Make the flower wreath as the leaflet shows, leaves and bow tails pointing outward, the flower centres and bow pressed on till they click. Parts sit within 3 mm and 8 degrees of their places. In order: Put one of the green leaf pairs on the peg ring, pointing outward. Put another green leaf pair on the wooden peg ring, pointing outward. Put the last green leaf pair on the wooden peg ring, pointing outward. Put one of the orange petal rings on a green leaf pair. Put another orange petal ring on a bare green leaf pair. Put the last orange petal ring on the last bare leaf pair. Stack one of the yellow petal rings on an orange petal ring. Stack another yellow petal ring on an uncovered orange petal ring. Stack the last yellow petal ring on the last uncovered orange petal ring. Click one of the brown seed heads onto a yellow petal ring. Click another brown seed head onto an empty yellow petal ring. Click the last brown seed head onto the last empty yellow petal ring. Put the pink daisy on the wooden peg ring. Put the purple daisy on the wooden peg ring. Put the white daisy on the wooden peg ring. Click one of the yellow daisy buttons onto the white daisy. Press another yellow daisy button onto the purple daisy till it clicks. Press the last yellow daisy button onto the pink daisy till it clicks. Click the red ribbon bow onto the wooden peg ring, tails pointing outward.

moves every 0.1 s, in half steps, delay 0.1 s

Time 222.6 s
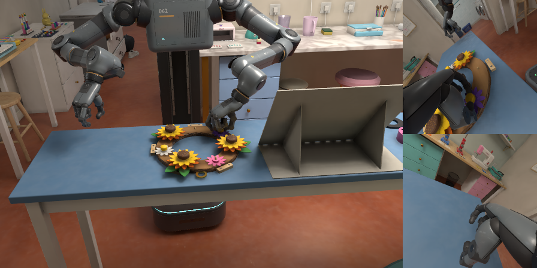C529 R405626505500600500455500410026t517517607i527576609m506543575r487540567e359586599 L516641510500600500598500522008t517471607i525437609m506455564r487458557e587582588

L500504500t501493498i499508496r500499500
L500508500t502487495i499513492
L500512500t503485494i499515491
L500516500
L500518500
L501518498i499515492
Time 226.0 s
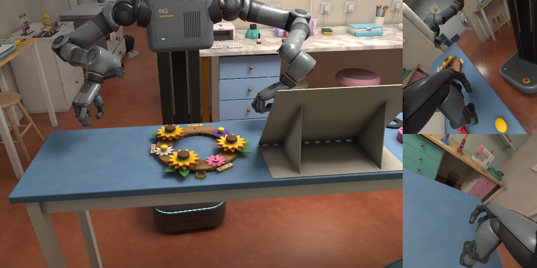C529 R405626505500600500455500410026t517517607i527576609m506543575r487540567e359586599 L563635532500600499600500502013t517474607i526433609m506456575r487459566e603566613

L547520520501508498500e502500511
L520520510e499508502
L506514505
hold
hold
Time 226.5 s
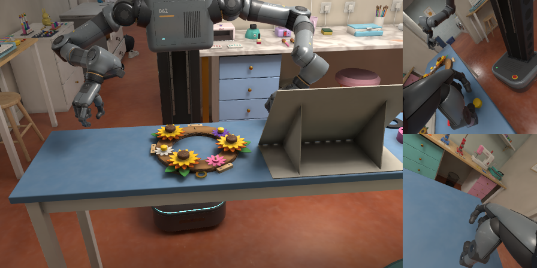C529 R405626505500600500455500410026t517517607i527576609m506543575r487540567e359586599 L574640537500600500600500497014t517475608i526433609m506456575r487459566e604565616

hold
L498508499
L500516497
L501522498
L500524500
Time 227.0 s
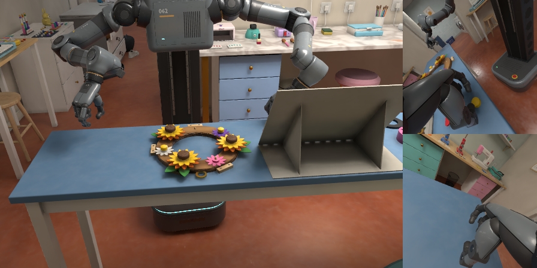C529 R405626505500600500455500410026t517517607i527576609m506543575r487540567e359586599 L574643537501600500600499497014t517475608i526433609m506456575r487459566e603567615

L499524502
L500520500
L501514498500500500500
L500508500
hold
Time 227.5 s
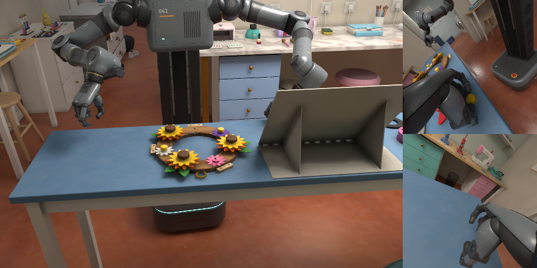C529 R405626505500600500455500410026t517517607i527576609m506543575r487540567e359586599 L574647537500600500600500497014t517475608i526433609m506456575r487459566e603569615

hold
L500500500t500497500i500502500
Lt500495500i500505500
hold
Li500505500
Lt500501499i500501499m500500499
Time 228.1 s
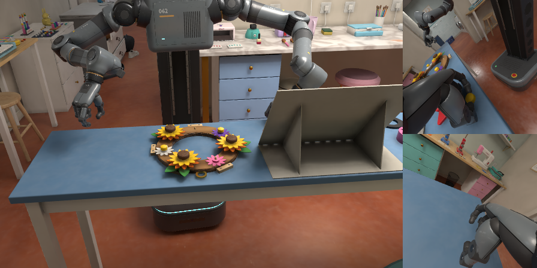C529 R405626505500600500455500410026t517517607i527576609m506543575r487540567e359586599 L574648537500600500600500497008t517471608i525436609m506456575r487459566e603570615

Lt501498498i500503498m500500497r500500498
Lt501495497i500505497r500500497
Lm500500497
Lt501494498i500506498m500500497r500500497
Lt501494499m500500497r500500497
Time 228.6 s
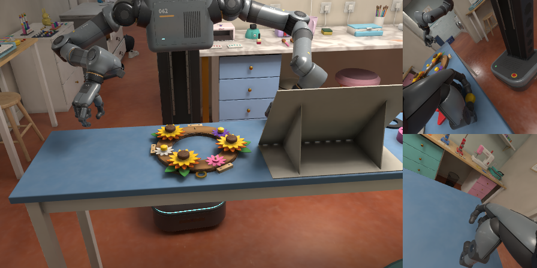C529 R405626505500600500455500410026t517517607i527576609m506543575r487540567e359586599 L574648537500600500600500497008t517471606i525437608m506456572r487459563e603570615

Lm500500497
Li499506497m500500497r500500497
hold
L500498500t501494498i499507497m500500497r500499497
L500490500500496500500
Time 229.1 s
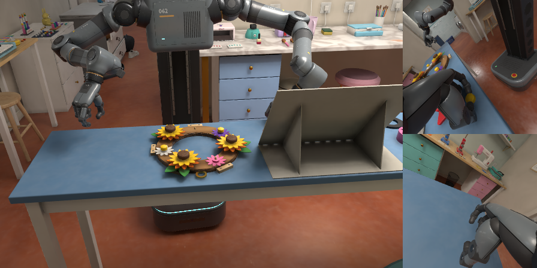C529 R405626505500600500455500410026t517517607i527576609m506543575r487540567e359586599 L574648537500600500600500497007t517471607i525437609m506456567r487459559e603570615

L498476499500492500500
L494456495500484500500m500499498r500499499
L488440489500476500500
L476432475500470503500
L463434460500466503500e504470495
